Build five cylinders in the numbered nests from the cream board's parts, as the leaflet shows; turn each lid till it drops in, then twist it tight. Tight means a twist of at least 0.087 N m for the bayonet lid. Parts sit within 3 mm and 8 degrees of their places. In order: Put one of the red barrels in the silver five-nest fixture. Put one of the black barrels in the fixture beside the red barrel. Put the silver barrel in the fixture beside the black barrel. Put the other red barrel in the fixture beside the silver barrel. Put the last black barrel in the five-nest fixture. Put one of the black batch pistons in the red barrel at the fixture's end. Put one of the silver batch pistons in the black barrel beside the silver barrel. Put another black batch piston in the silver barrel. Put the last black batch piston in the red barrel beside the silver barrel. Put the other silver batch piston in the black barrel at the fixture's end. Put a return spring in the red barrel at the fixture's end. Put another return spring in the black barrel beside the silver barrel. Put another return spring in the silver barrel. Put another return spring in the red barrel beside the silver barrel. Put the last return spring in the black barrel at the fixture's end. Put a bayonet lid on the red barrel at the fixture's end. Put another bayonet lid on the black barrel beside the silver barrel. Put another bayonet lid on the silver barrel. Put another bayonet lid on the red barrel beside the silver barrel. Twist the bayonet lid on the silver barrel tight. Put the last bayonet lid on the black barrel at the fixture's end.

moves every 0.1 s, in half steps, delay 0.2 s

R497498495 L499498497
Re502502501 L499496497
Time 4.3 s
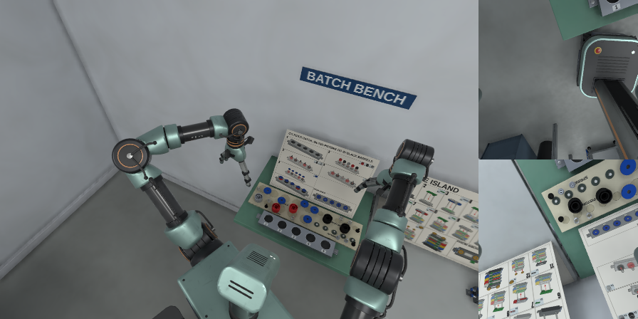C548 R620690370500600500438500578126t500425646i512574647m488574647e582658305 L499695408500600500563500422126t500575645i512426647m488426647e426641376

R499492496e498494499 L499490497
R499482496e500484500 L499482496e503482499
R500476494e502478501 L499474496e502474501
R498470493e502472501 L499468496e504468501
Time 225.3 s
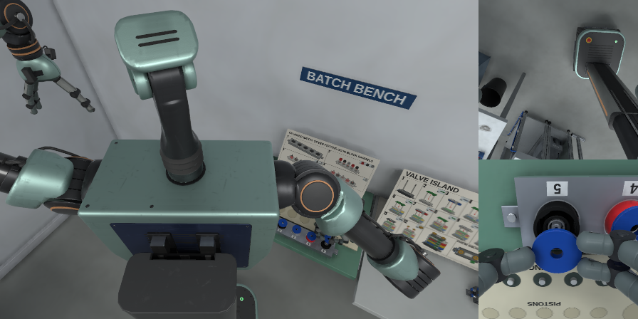C548 R597762370500600500410500543031t500474630i512521631m488522631e599658304 L381614397500600500600500500126t500575645i512426647m488426647e359560321

R495502490505500491500
R494506485510500489500
R492508485514500490500
R495506490510500495500
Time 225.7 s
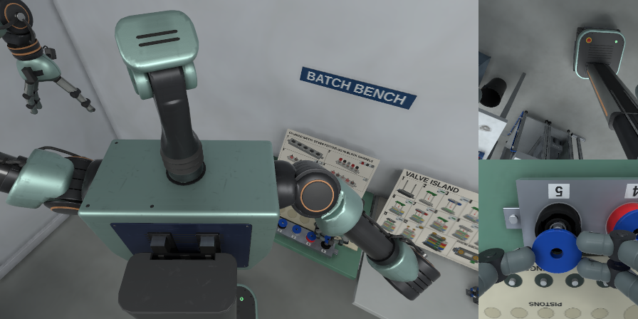C548 R596762368504600503410502543031t500474630i512521631m488522631e598658301 L381614397500600500600500499126t500575645i512426647m488426647e358560321

R496506494
R497504495499500502500
R499502496497500503500
R501500496492500504500
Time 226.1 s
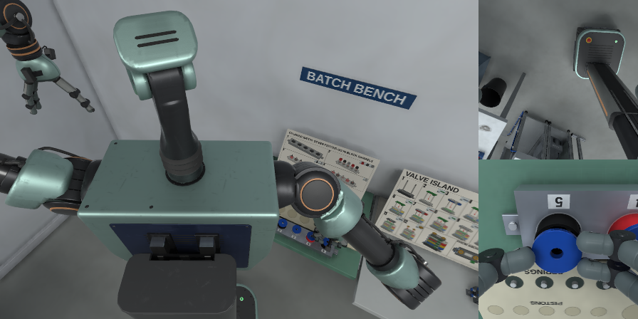C548 R595764367507599508410503543031t500474630i512521631m488522631e597658299 L381614397500600500600500499126t500575645i512426647m488426647e358560321

R503500499490500505500
R500500500490500505500
R497500501491500503500
R497500501
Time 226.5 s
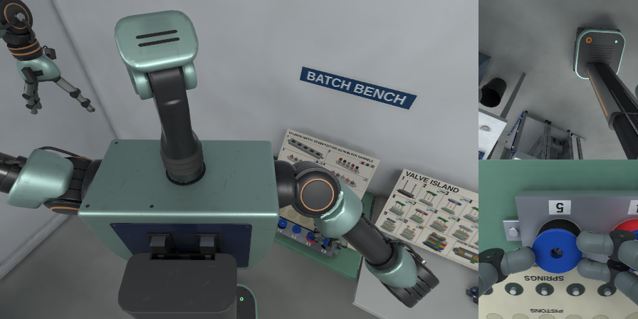C548 R595764366504600503410502543031t500474630i512521631m488522631e597659301 L381614397500600500600500499126t500575645i512426647m488426647e358560321

R500500500497500501500
R503500499
hold
R501500498
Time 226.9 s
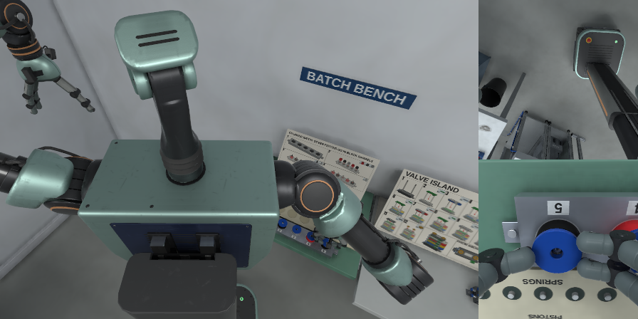C548 R595765366503600499410503543031t500474630i512521631m488522631e596661302 L381614397500600500600500499126t500575645i512426647m488426647e358560321

hold
hold
Ri500486494m500486494
R501500498
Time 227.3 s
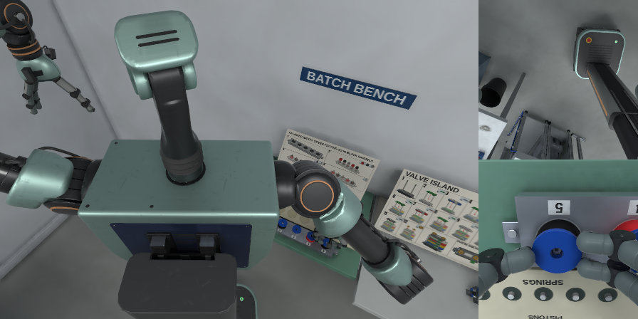C548 R595765366503600499410503543031t500474631i512521631m488522631e596661302 L381614397500600500600500499126t500575645i512426647m488426647e358560321

R501504498500504500500
R501506498500522500500
R501504498500550500500
R501506498500572500500
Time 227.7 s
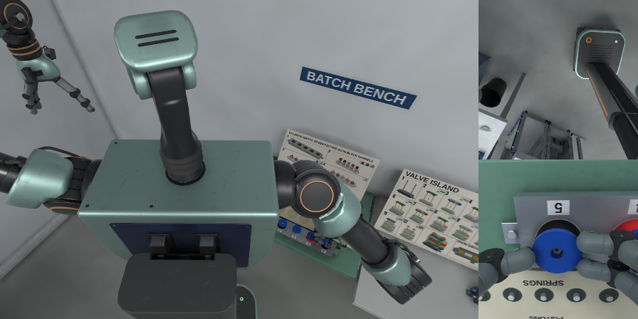C548 R595765367503600499413503549031t500474630i512521631m488522631e595661302 L380614397500600500600500500126t500575645i512426647m488426647e358560321

R503508499500584500500
R503510499500584500500
R503510499500580500500
R503510499500568500500
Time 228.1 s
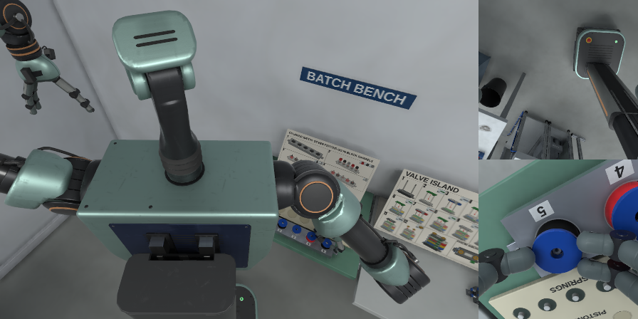C548 R595765367502600498452503588031t500474630i512521631m488522631e595662303 L380614397500600500600500499126t500575645i512426647m488426647e358560321

R503510497500554500500
R503510497500542500500
R503510497500530500500
R503510497499520502500
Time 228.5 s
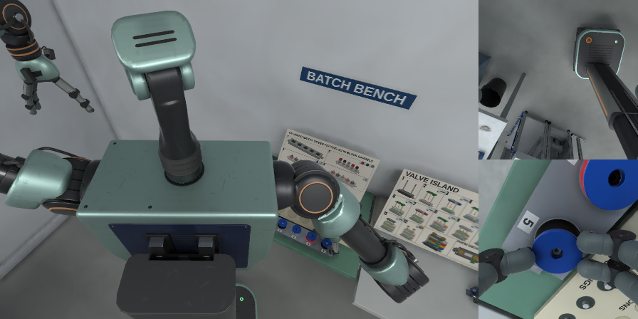C548 R595765367501600498491502600031t500474630i512522631m488522631e595662303 L380614397500600500600500499126t500575645i512426647m488426647e358560321

R503510497499516502500
hold
R503510497500506500500
hold
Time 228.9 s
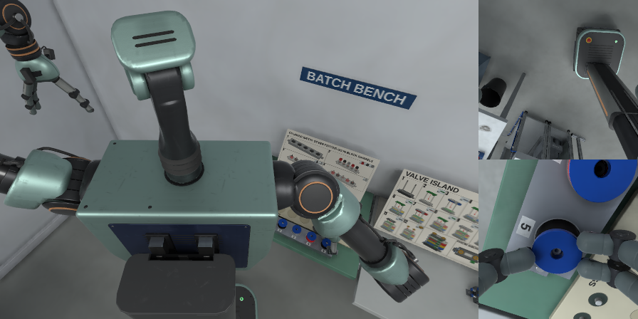C548 R595765367501600497501503600031t500474630i512522631m488522631e595662303 L380614397500600500600500499126t500575645i512426647m488426647e358560321

hold
R502500501500500500500
hold
hold
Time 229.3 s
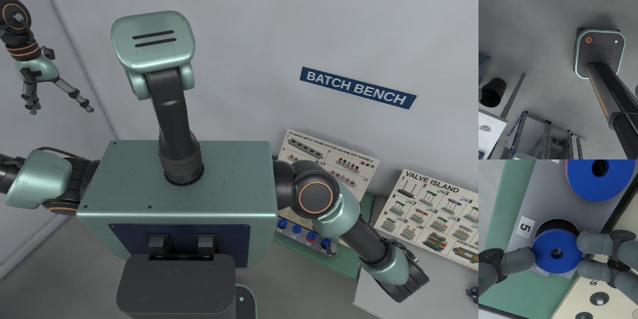C548 R595765367501600498502502600031t500474630i512521631m488522631e596662303 L380614397500600500600500499126t500575645i512426647m488426647e358560321

hold
R500498500
hold
R501500498
R501500498
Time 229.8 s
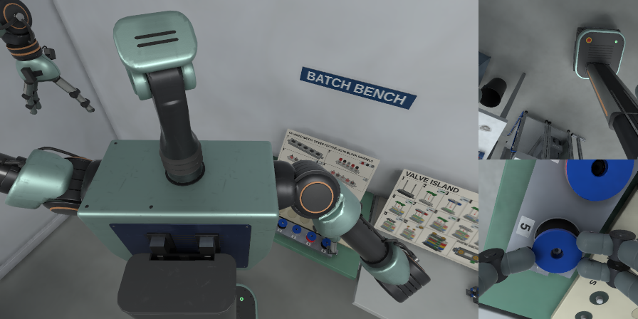C548 R595765367501600497502502600031t500474630i512521631m488522631e596662303 L381614397500600500600500499126t500575645i512426647m488426647e359560321

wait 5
Rt500511495i500492497m500492497
Rt500501500i500499500m500499500
Rt500499500i500501500m500501500
Rt500497500i500503500m500503500
Rt500495500i500505500m500505500
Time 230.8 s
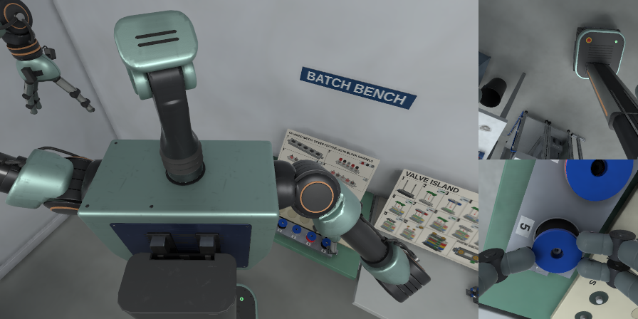C548 R595765367501600498502502600031t500473630i512521631m488522631e596662303 L381614397500600500600500499126t500575645i512426647m488426647e359560321

Rt500493500i500508500m500508500
R498498499t500491504i500512505m500512505
Rt500494504
hold
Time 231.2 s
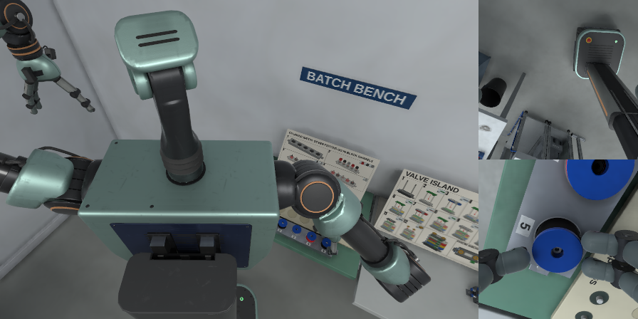C548 R596765367501600497502502600044t500468631i512528631m488528632e596662303 L381614397500600500600500499126t500575645i512426647m488426647e359560321

Rt500500501
hold
R503498497
R503484497
R501456496
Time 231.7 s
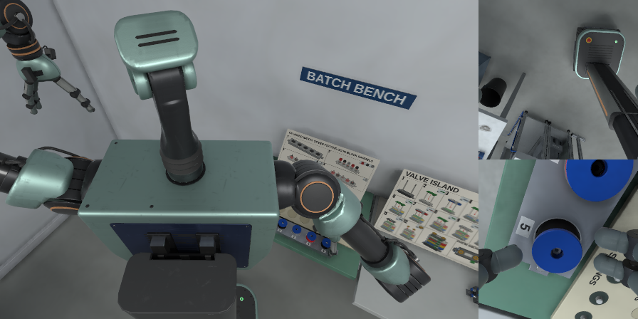C548 R595765367501600498502502600056t500463635i512536636m488536636e596662303 L381614397500600500600500499126t500575645i512426647m488426647e359560321

R491434490
R470426482502500501500
R458438475504502501500
R463460479
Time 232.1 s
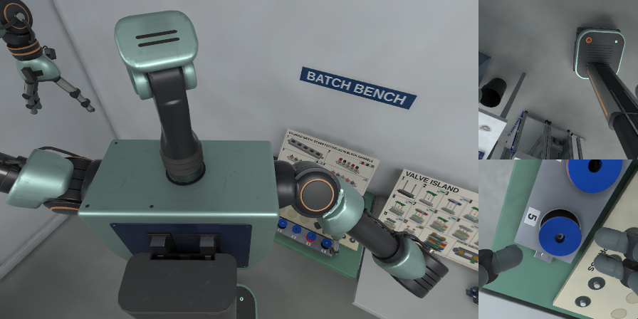C548 R595757366501600498502502600056t500464634i512536636m488536636e603651304 L381614397500600500600500499126t500575645i512426647m488426647e359560321

R477480488501500503500
R489492494
hold
hold
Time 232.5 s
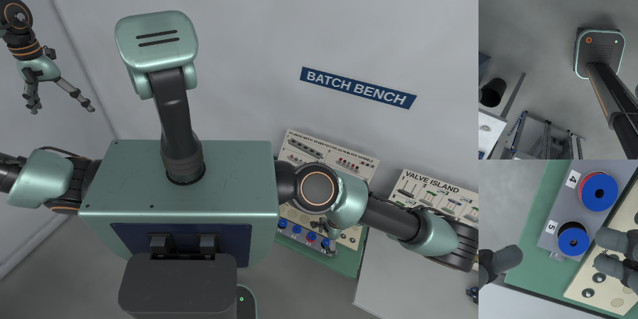C548 R588748362500600500502500600056t500464634i512536636m488536636e613634311 L381614397500600500600500499126t500575645i512426647m488426647e359560321

hold
hold
hold
hold
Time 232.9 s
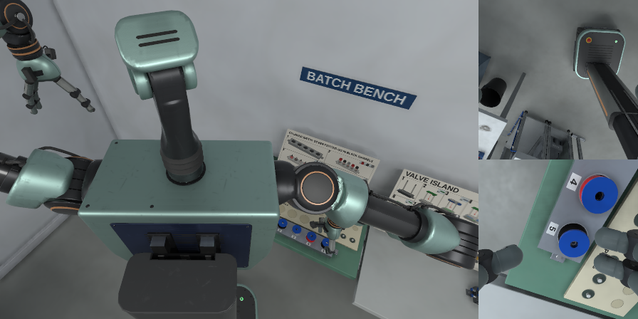C548 R588748362500600500502500600056t500464634i512536636m488536636e613634311 L381614397500600500600500499126t500575645i512426647m488426647e358560321

hold
hold
hold
hold
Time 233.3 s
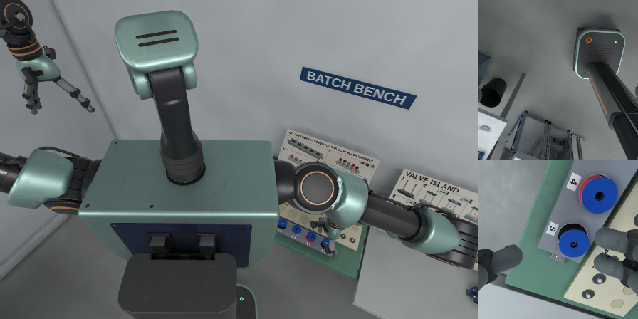C548 R588748362500600500502500600056t500464634i512536636m488536636e613634311 L381614397500600500600500499126t500575645i512426647m488426647e358560321

hold
hold
hold
hold
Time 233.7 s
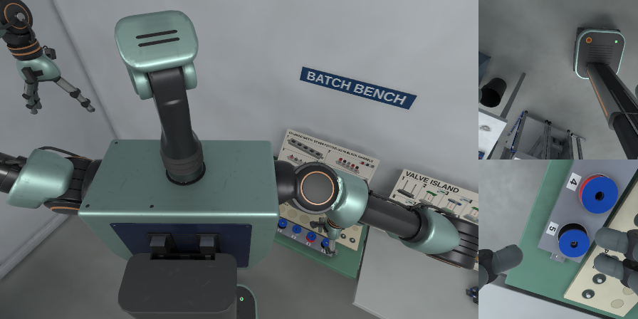C548 R588748362500600500502500600056t500464634i512536636m488536636e613634311 L381614397500600500600500499126t500575645i512426647m488426647e359560321

done
